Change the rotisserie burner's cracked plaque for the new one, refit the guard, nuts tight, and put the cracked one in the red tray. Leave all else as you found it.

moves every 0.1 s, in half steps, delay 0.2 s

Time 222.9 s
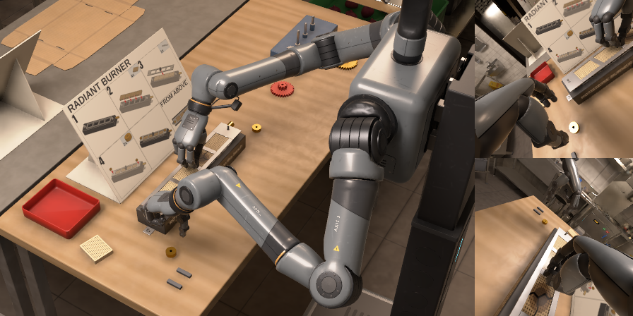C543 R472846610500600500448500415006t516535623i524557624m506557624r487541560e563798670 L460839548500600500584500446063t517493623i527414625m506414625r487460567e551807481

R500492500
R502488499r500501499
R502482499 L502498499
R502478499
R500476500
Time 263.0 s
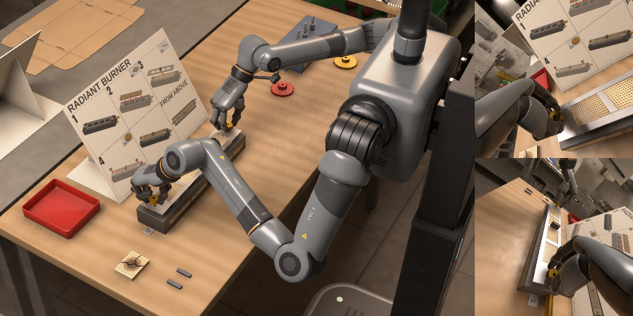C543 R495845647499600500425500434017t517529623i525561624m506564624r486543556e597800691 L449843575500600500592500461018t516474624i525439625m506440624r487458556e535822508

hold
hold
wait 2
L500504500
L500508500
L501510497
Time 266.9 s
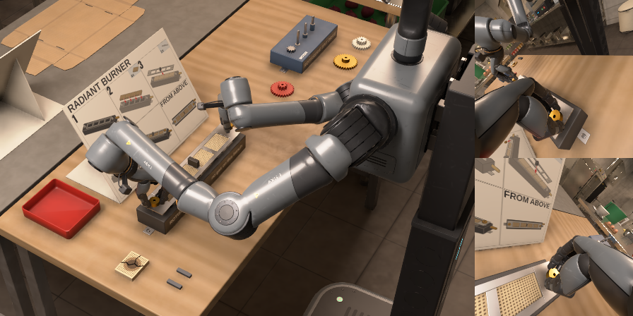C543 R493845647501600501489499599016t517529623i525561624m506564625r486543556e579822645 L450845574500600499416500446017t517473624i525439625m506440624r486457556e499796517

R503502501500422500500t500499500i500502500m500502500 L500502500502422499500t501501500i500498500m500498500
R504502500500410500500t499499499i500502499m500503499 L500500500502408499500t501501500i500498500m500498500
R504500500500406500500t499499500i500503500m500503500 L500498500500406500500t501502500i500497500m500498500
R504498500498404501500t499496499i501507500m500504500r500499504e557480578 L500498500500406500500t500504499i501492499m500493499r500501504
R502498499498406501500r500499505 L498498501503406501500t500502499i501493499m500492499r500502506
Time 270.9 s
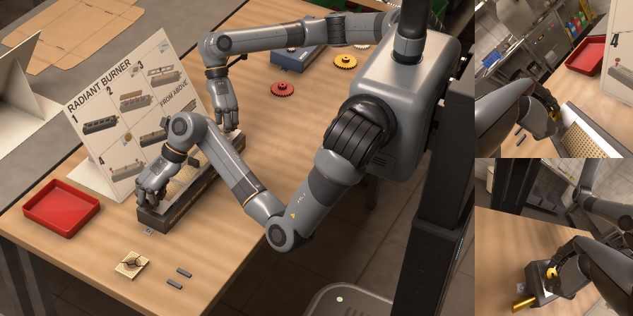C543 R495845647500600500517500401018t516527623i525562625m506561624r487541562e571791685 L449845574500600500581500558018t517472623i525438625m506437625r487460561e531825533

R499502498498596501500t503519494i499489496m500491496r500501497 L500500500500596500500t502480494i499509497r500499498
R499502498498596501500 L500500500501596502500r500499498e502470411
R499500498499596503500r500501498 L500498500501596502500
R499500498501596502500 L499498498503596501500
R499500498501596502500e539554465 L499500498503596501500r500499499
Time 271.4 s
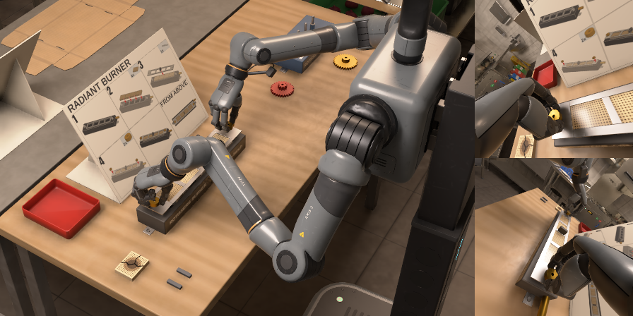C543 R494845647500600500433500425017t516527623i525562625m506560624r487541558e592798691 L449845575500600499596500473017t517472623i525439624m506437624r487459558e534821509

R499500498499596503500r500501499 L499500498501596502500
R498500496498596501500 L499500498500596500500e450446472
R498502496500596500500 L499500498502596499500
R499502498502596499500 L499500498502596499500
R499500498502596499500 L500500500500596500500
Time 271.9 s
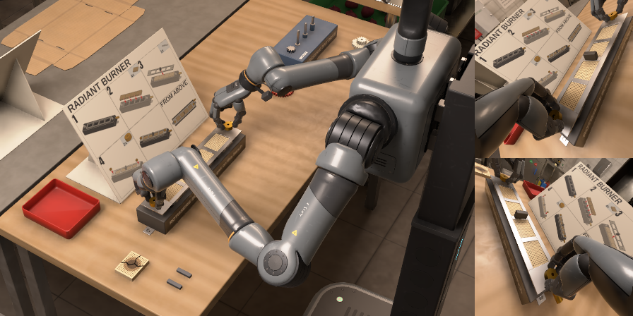C543 R494845647500600500400500505017t516527623i525562624m506560624r486543556e601811682 L450845574500600499539499408017t517472623i525439624m506437624r487458557e525808494

R497502499500596500500 L500500500500596500500
R497502499500596500500 L500500500502596499500
R498500501502596499500e436512421 L500500500501596497500
R498502501502596499500t505519495i499490497 L501500502499598498500
R496500502502590499500e439498413 L501500502500590500500
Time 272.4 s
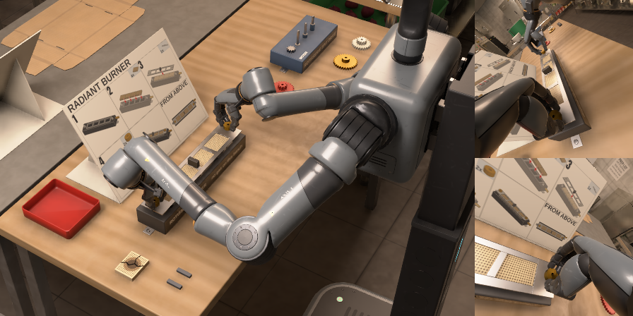C543 R494845648500600500449500586017t515527623i525561624m506560624r486543556e588822658 L450845573500600500446500416017t517472624i525439624m506437624r487458557e505797505

R498500501502556499500 L501500502500556500500
R497502499502522499500 L502500504499522498500
hold
hold
R500500500 L500500500
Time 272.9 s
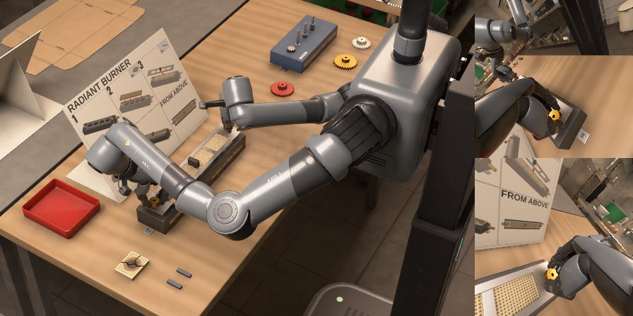C543 R494845648500600501490499599017t516526623i525561624m506560624r486543556e580822646 L450845573500600500415500447017t517472624i525439624m506438624r487458557e499793515

hold
hold
hold
R500500500
hold
Rt503520494m500494497
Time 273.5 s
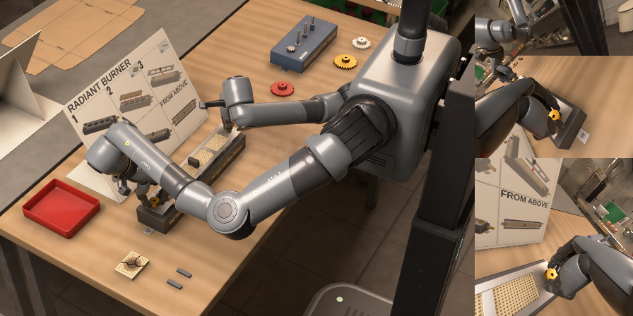C543 R494845648500600501490499599017t517526623i525561624m506559624r486543556e580822646 L450845573501600500415500447017t517472624i525439624m506438624r487458557e498793515

Lt501480494i499508498r500499500
Rt503519495i499491497 Lm500508497
R498500501500494500500t501509498i500495499m500497499 L501500502500494500500t500491498i500504499m500504499
R496502500500484500500t500499500i500499500m500499500 L502500504500484500500t501500500i500500499m500501500r500501500
R497502497500460500500t500499500i500501500m500501500 L502500504500460500500t500501500i500499500m500499500
R497502497500430500500t500499500i500502500m500502500 L500500504500430500500t501501500i500498500m500498500
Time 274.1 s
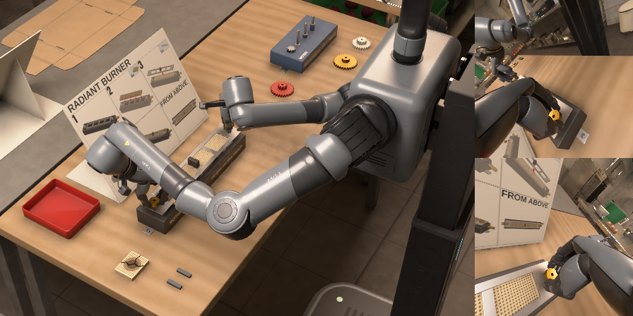C543 R494845648500600501488499599018t517526623i525562625m506560624r486543556e580822646 L450845573501600500416500445018t517472624i525439625m506437625r486457556e499794515

R498500496500412500500t501498500i500502500m500502500e557500573 L499500503500414500500t501501499i500497500m500497499
R502498495500406500500t500497500i500503500m500503500 L500500500500408500500t501502500i500496500m500496500
R503498497498406501500t500496500i501506500m500508500r500499504 L500500500503406501500t500503500i501493500m500495500r500501504
R504500498498406501500t500499500r500498506 L500500500503406501500t500503500i501495500r500501505
R502500499500406500500t500501500m500505500r500498508e541466576 L500500500500406500500t499500500r500501505
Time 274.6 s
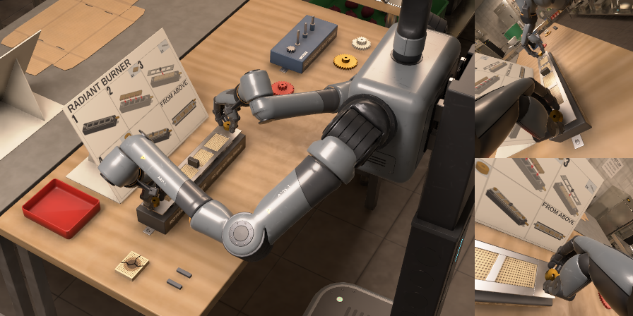C543 R494845647500600501432499573024t517523623i525564625m506563625r486543556e591822661 L449845574501600499464499407025t517476624i525435624m506434624r487458556e508798502

R500500500500408500500t500502500i500502500 L498500501500408500500m500499500r500501506
R499498503498408501500t500502500r500500504 L496500502501408502500r500501505e556536488
R501498502497408499500 L499500503501406502500t500499500r500500504
R501498502497406499500r500500502 L499500503501406502500
R501498502498408501500 L498500501501406502500
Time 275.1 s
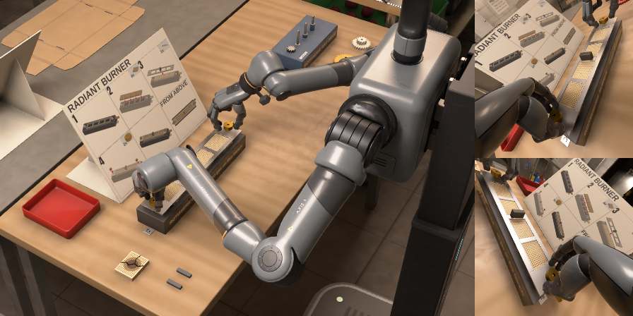C543 R494845646500600501401500486030t517523623i526570625m506570625r487540565e601810683 L449845574501600500556499417030t516477624i526430624m506430625r487460565e526807493

R500498504498408501500 L498502501500406500500
R499498503499408498500e446458517 L498502501498406501500
R499498503499406498500 L497500499498406501500
R500498500497406499500 L497500499497406499500
R501496502499406498500 L500500500497408499500
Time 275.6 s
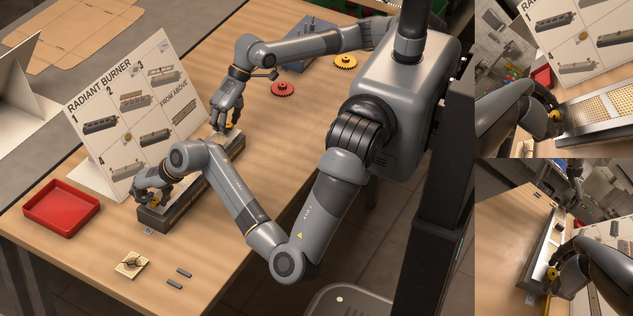C543 R495845647499600501439500420030t517523623i526570625m506570625r487540567e593798691 L449845574500600501598500481030t517477624i526430624m506430625r487460566e532818504

R503498501499406498500 L500502500497408499500
R502498499499406498500 L500502500497406499500
R500498500501406497500 L500500500497406499500e473496596
R500498500501430497500 L502498499497432499500
R500498500501468497500 L503498501497468499500
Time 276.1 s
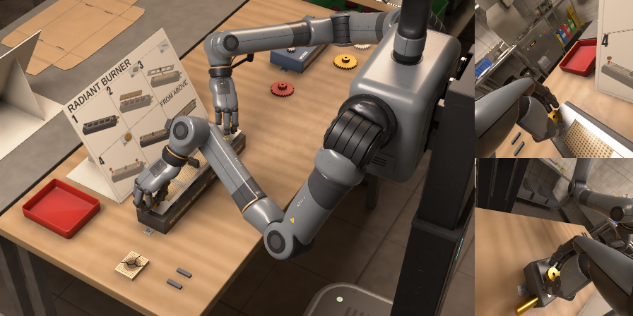C543 R495845647499600499522499403030t517523623i526570625m506570625r487540567e573791686 L448845574500600501577499563030t517477624i526430624m506430625r487460566e530824529

L503498501
hold
hold
hold
hold
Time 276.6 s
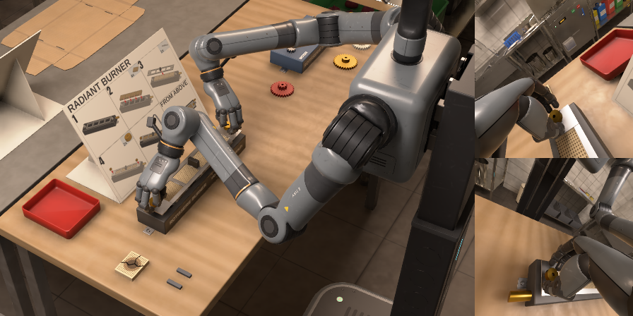C543 R495845648500600499551500414030t517523623i526570625m506570625r487540567e565788682 L449845574500600500554500584030t517477624i526430624m506430625r487460566e527823538

R500500500500498500500 L497502499
hold
R502500499500500500500
hold
hold
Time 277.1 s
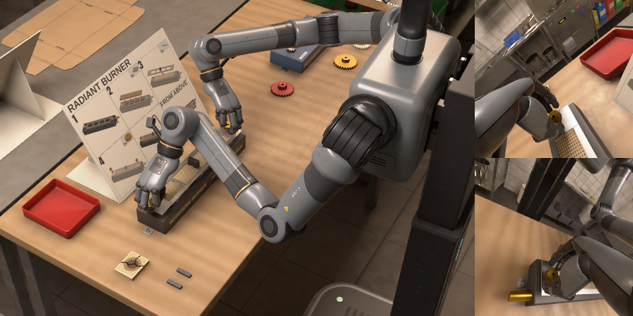C543 R495845648500600499552499414030t517523623i526570625m506570625r487540567e565788681 L448845574500600500554500584030t517477624i526430624m506430625r487460566e527823538

Rt500503500i500496500m500497500 Lt500496500i500502500m500503500
Rt500505500i499494500m500495500 Lt500494500i500504500m500505500
Rm500495500 Lm500505500
Rt500504500i499494500m500495500 Lt500500499i500504500m500505500
Rt500499500i499494500m500495500 Lt500501499i500504500m500505500
Rt500498500i499494500m500499500 Li500504500m500501500
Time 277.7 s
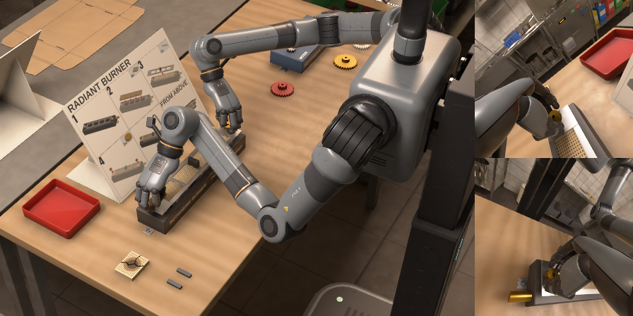C543 R495845648500600499552499414022t517526624i525565625m506566625r487540567e565788682 L448845574500600500554500584024t516474624i525433624m506434625r487460566e527823538

Rt500504499i500497499m500498499 Li500504500
Rt501514497i500496498m500496498r500500498 Li500504500
Rt502520495i499493497m500492497r500500497 Li500499500m500501499
Rt501515496i500494497m500494497 Lt501492499i500503499m500505499r500500499
Ri499493497m500493497r500500497 Lt501488498i500504498m500506498r500500497
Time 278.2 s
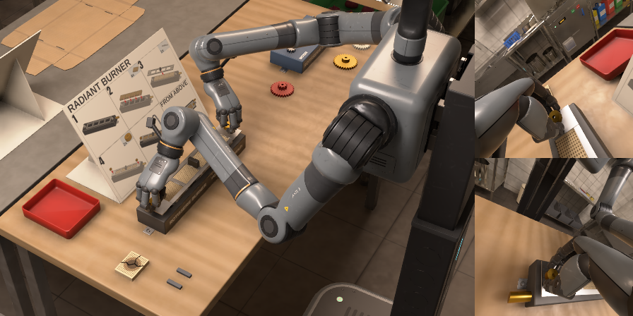C543 R495845648500600499552500414019t517527623i525561625m506564625r487540566e565788682 L448845574500600500554500584022t516476623i525438625m506436625r487460566e527823538

Ri499493498r500500497 Lt501491499i500504499m500504499
R499498498500510500500 L500498500500508500500t501490498i500504499m500505498r500500497
R499498498500544500500t501514496r500500497 L500498500500542500500t501489497i500505498m500506497r500500497
R499500498500578500500 L500498500501578502500t501488497i500506498m500507497
R498498496501592502500t502516496i499491497m500492497r500500497 L501498502501594502500t501486496r500500497e522498402
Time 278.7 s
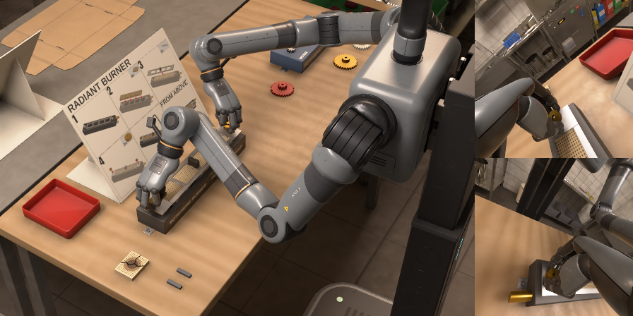C543 R495845648500600499549499413018t517528623i525561625m506564624r487540562e565789682 L448845574500600500556500583019t516474623i525439624m506437625r487459563e527823538

R497498497501594502500t502518495i499490497m500491497r500501497 L500498500500596500500t501484496i500506498m500508497r500500497
R497500497498596501500t502519494m500490496 L500498500500596500500t501483495i499507498
R497500499498596501500 L500498500501596502500t501482495m500509497r500499498e511474407
R496500500498594501500r500501499 L500498500503596501500r500499498
R496500500501594502500 L500498500503596501500m500509496
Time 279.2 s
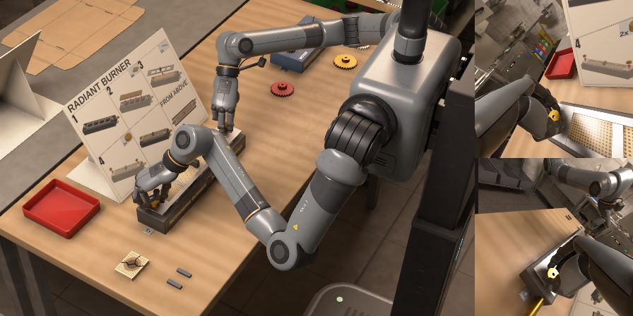C543 R495845647500600500462500408017t517529623i525561625m506563624r487541557e589796691 L449846575500600499600500507018t517473623i525440624m506438624r487459559e532821510

R496500500501596502500 L499498498501596502500
R496500500498596501500 L499498498500596500500r500499499
R496500500498596501500e523564448 L499498498500596500500
R496500502501596502500 L499496498502596499500
R496500502503596501500 L498496496502596499500e446452498
